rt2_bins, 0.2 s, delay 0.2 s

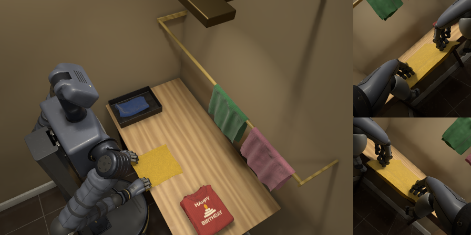R 204 -162 803, 45 5 -89, 89 9 45, 42, tips 15 18 124, 21 75 125, 4 75 125, -13 75 122, -28 77 110. L 227 -11 805, 43 -17 -89, -82 33 -46, 42, tips 15 -18 124, 21 -76 125, 4 -75 125, -12 -76 122, -28 -77 109. Base. Camera -33 -696 2248, 38 45 -81, 80 -60 4

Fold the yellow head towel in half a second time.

0 128 128 127 128 128 128 145 128 128 128 128 128 128 128 128 128 128 128 128 128 128 128 128 128 126 128 128 128 142 128 128 128 128 128 128 128 128 128 128 128 128 128 128 128 128 128 128
